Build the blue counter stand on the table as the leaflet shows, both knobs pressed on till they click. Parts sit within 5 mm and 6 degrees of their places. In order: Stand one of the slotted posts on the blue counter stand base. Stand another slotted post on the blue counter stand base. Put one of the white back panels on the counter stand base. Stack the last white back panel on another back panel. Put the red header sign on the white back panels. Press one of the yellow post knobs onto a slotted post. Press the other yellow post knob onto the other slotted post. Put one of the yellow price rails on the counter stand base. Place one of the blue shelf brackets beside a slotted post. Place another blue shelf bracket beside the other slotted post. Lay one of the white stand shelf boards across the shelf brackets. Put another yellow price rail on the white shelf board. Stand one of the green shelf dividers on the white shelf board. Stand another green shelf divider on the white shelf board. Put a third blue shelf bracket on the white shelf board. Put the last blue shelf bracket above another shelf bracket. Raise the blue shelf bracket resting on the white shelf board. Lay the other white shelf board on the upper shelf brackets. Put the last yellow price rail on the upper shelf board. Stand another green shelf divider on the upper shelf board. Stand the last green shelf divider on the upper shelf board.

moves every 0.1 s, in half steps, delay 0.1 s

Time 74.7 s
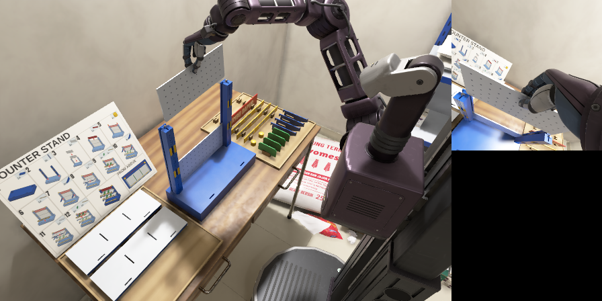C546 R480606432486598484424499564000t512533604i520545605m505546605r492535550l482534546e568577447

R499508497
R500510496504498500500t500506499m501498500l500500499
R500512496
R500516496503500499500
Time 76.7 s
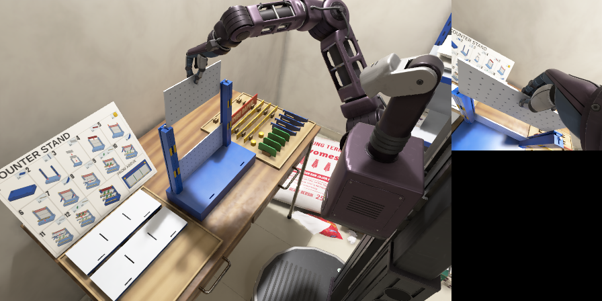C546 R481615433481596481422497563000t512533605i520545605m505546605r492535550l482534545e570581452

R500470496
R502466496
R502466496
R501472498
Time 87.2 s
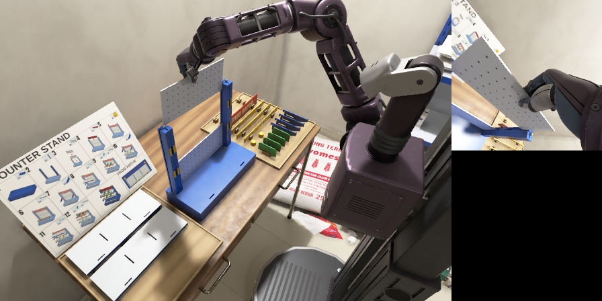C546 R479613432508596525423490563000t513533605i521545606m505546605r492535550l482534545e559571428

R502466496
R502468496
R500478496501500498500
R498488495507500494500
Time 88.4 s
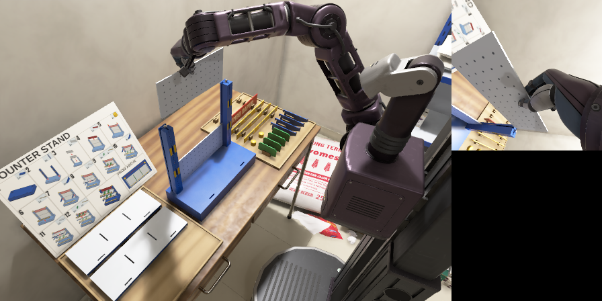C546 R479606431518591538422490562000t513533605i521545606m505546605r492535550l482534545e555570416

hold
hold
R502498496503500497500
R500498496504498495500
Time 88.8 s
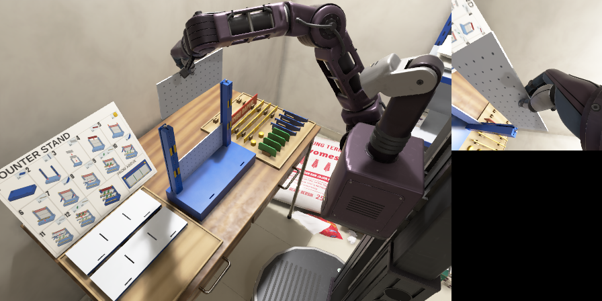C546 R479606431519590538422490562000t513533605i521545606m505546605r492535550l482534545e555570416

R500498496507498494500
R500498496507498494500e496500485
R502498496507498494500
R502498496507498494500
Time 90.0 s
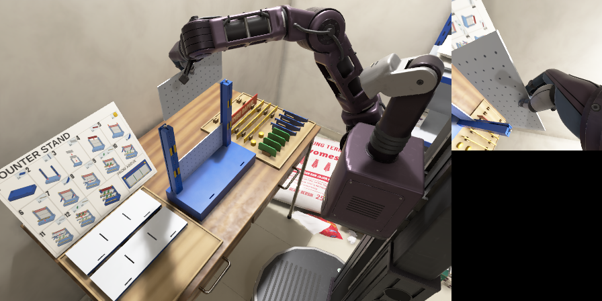C546 R478606430523586546420491559000t513533605i521545606m505546605r492535550l482534545e554570412

R502502496506502496500
R500506496506502496500
R500510496
R500514496503500499500
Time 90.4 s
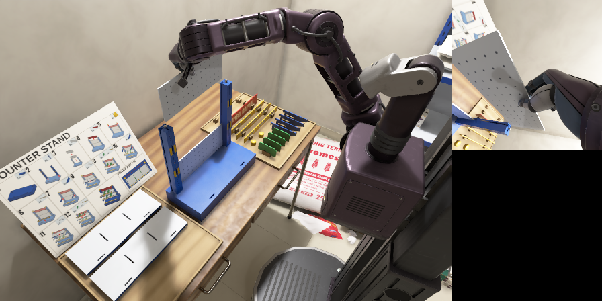C546 R478607430526584548420490560000t513533605i521545606m505546605r492535550l482534545e553571411

R500516496503500499500
R500518496
R499516497
R499510497
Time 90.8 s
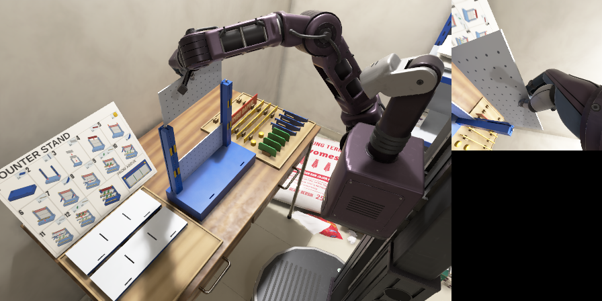C546 R478610430526583549420490560000t513533605i521545606m505546605r492535550l482534545e552571410

R500508496499500502500
R503508497496500505500e503502517
R505508502493500506500e506500525
R508508506491500505500e508498526
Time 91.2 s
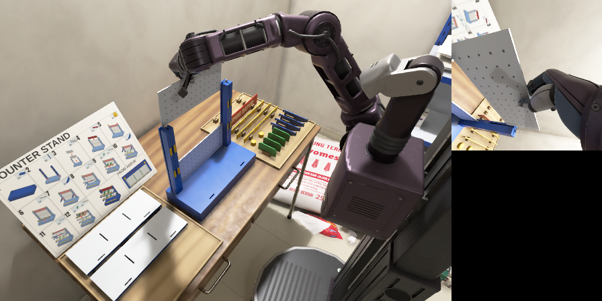C546 R478612429525584548420489560000t513533605i521545606m505546605r492535550l482534545e552571412

R506508505493500506500
R504504502t499506498
R503500499
hold
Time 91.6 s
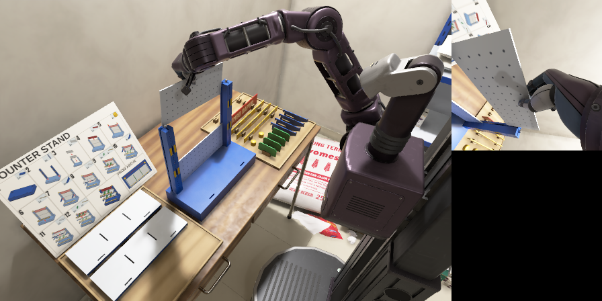C546 R479614431522587544421489560000t513533605i521545606m505546605r492535550l482534545e553571416

hold
R501490498t500508497i498496498m500497498r500501499
R501480498t501509496m500496498l500501499
R502468496i499495498r500501498
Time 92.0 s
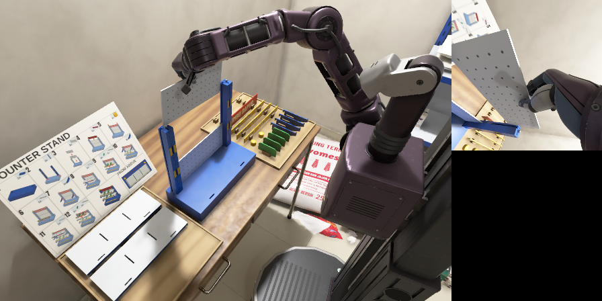C546 R479614431522587544421490560000t512533605i520544605m505546605r492535550l482534545e554571416

R502462496t501509497l500501499
R502460496e505494485
R501462498e505492478
R512472499e512488483
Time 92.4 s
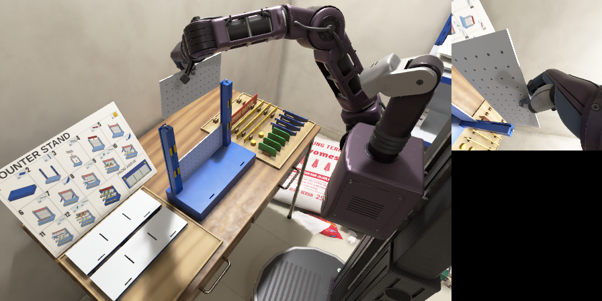C546 R479607431522587544421490560000t512533604i521544605m506546605r492536548l482535544e554570414

R521484498500502500500e518486495
R523492502e520486500
R520498500499502497500
R512500499
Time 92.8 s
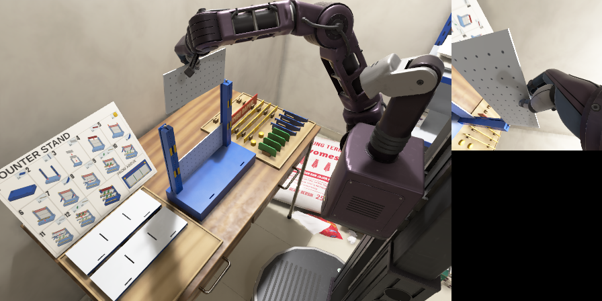C546 R482603431522587543421490561000t512533604i521544605m506546605r492536548l482535544e557568413

R505500498
hold
hold
R503502499501502503500
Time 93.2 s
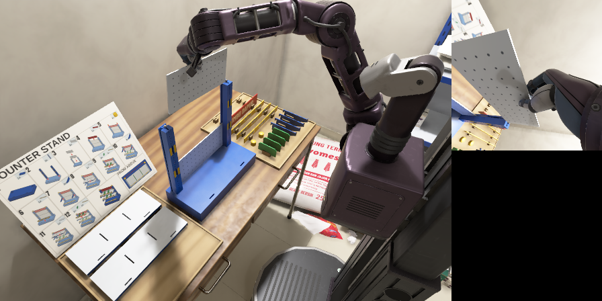C546 R484603431523587543422491561000t512533604i521544605m506546605r492536548l482535544e558567413

R504504500502504505500
R504504500505504504500
R503504499503504503500
hold
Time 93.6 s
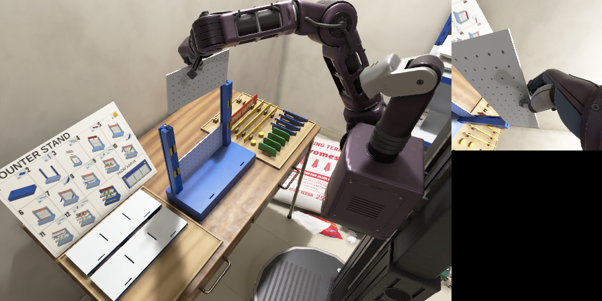C546 R484604432522587544423488563000t512533604i521544605m506546605r492536548l482535544e559567413

hold
hold
R500500500t502510497m499495498r499501499l500500499
R498504499
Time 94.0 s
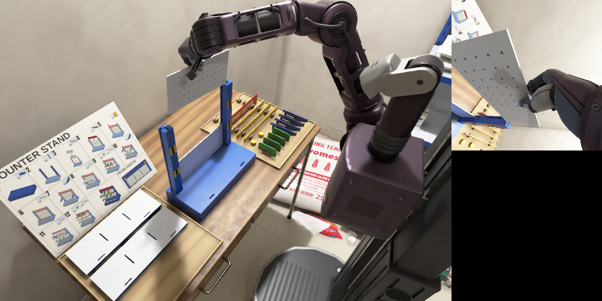C546 R484605432522587544424487564000t512533604i521544605m506546605r492536548l482535544e559567413

R497508497
R495512491
R494514489e490508507
R493516486e488510508
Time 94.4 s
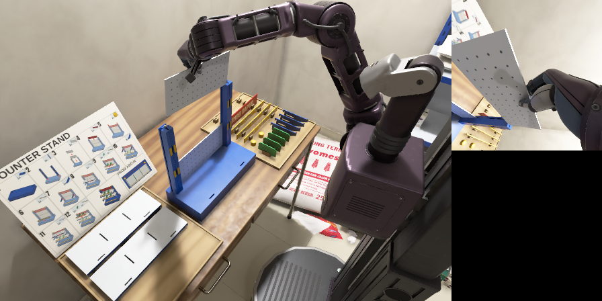C546 R483606432522587544424487564000t513533605i521544605m505546605r491537547l481535543e558567413

R494514489
R495512491
R495510491
R497508492
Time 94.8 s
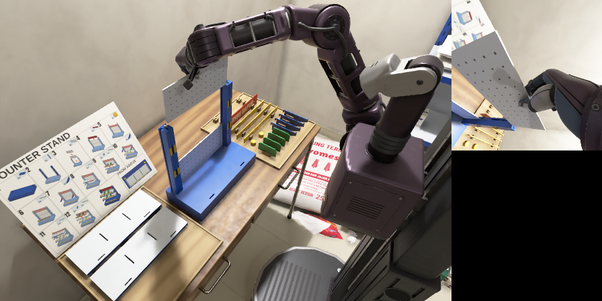C546 R482610430522587544424487564000t513533605i521544605m505546605r491537547l481535543e556569413

hold
hold
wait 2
R502500496498498499500
R502498496499496497500
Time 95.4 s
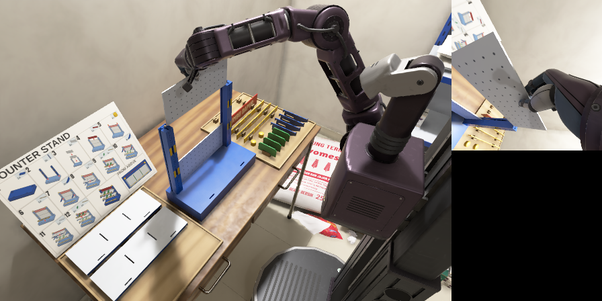C546 R481610429522587544424487563000t512534605i521544605m505546605r491537547l481535543e556569413

R502498496499494497500
hold
R502500496498498499500
hold
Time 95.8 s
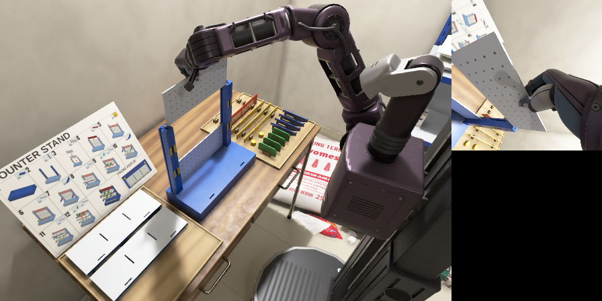C546 R482610429522587544422489561000t513533605i521544605m505545605r491537547l481535543e556569414

hold
hold
hold
Rt501505498i499497499m500498499
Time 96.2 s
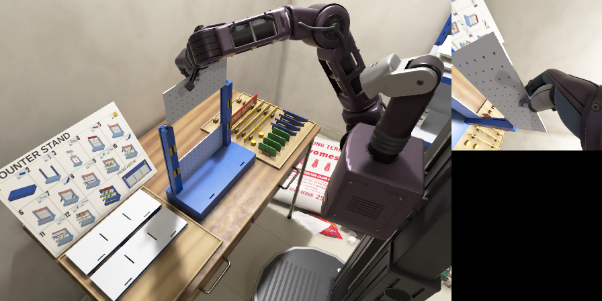C546 R482610429522587543422490561000t513533605i521544605m505546605r491537547l481535543e556569414

Rt501500500i500500501m500499500
Rt500498500i500502500m500502500
Rt500496500i500504500m500504500
Rt500494500i501509500m500507500r500500501l500500501
R501500498i500506500m500505500r500498505l501498502
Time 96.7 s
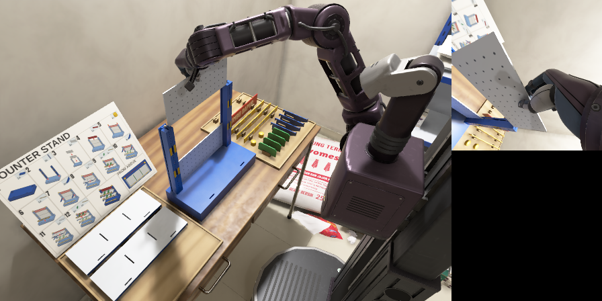C546 R482610429522587543422490561003t512531605i521546606m505547605r491537547l481535543e556569414

Rt500497500m500502500r500499503l501498504
Ri499500499r500498505l500499503
Rr500500503l500500502
R501500498497500501500r500500502l500501503
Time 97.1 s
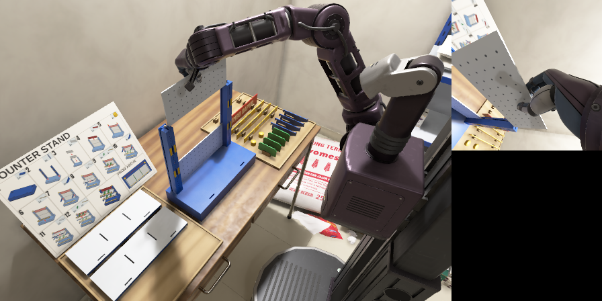C546 R482610429522587543422490561012t512526605i521552606m505552605r491535551l482533546e556569414

R502498501491500505500r500500502
R504498502485500509500l500500501
R505498504481500513500l500500501
R505498504475500517500r500500501
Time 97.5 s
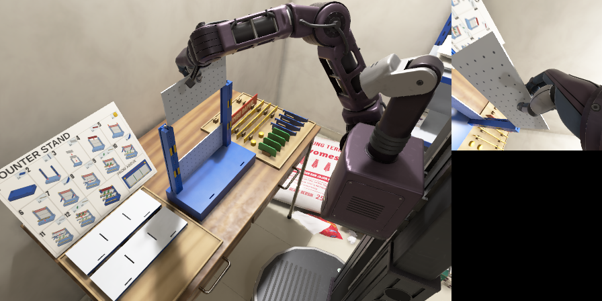C546 R482610429520590538422491562012t513526605i520552605m505552605r491535554l482534549e557568416

R505498504470498517500l501500501
R506498505470498517500r500499501
R506498505470500517500e526508558
R505498504470500517500l500499500e526512560
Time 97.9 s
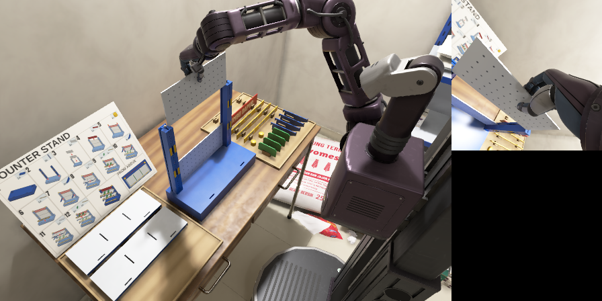C546 R482611430508598520422493563012t513526605i520552605m505552605r491534555l482534550e563568425

R504500506470500517500
R505500504470500517500
R505500504470500517500
R505500502473500516500e523524552
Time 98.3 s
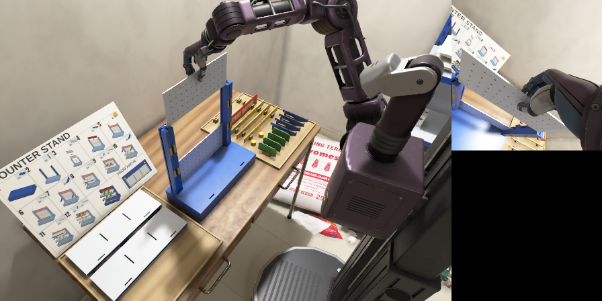C546 R483611431496600500423497564012t513526605i520552605m505552605r491533556l482533550e568570437

R505500504478500514500
R504500502482500511500
R503500499485500509500
R503500499491500505500
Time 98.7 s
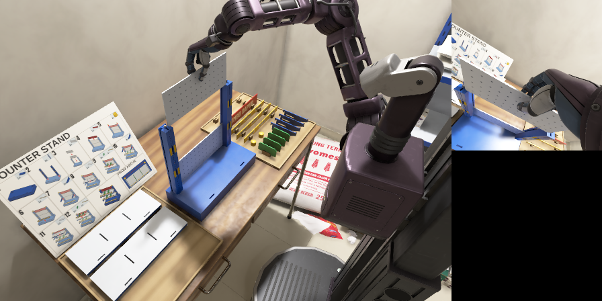C546 R483611431486597483423500564012t513526605i520552605m505552605r491533556l482533550e572574445

R501500498495500502500
hold
hold
R501498498
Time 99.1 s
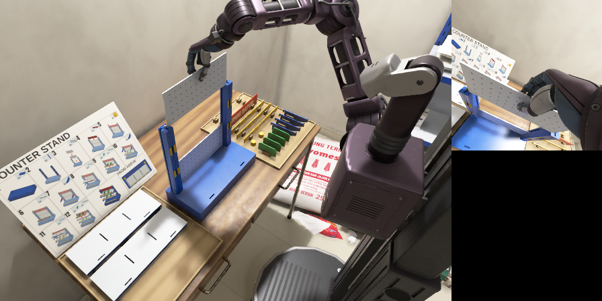C546 R483611431484596478423502564012t513526605i520552605m505552605r491533556l482533550e573575447

hold
Rt500506500i500496500m501495500
R502498501
R505498502t500506500i500496500m500495500
R505498502t500506500i500496500m500495500
R503498499t500505500i500496500m500495500
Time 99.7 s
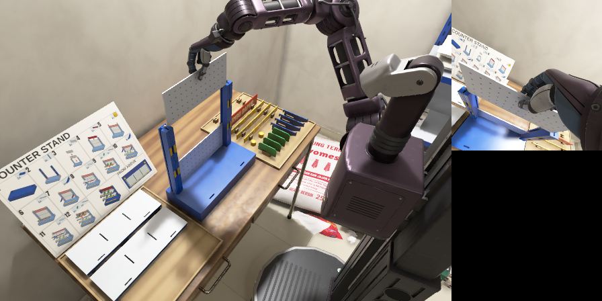C546 R484611432484596478423502564003t513532605i520548605m506547605r491533556l482533550e574575448

Rt500501499i500495500m500500499
Rt500505499i499499500m499497499
Rt501510497i499498499m499495498r500500499l501500499
Rt501512496r500500497l501500498
